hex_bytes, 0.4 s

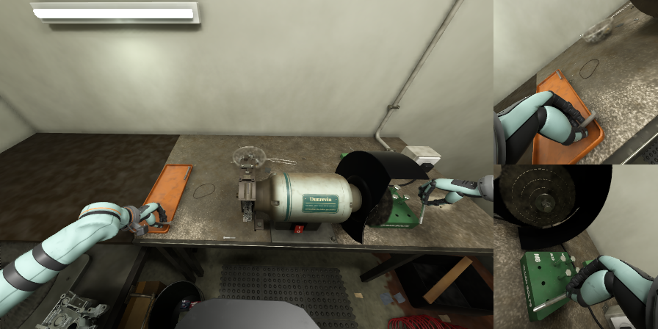R 548 424 288, 1 100 3, -49 -2 87, 0, tips 12 35 103, 17 41 104, 3 50 107. L -291 529 279, 19 98 -3, -4 -3 -100, 7, tips 12 -28 105, 18 -47 105, 3 -48 105. Base. Head 2 40. Camera 551, 0 68 73, 100 0 0

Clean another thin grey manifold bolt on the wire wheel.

800800800800800800FFF800800800800800800800800800800800800800800800D5F7FF80E8018017BE8028007E47FF800800800800800
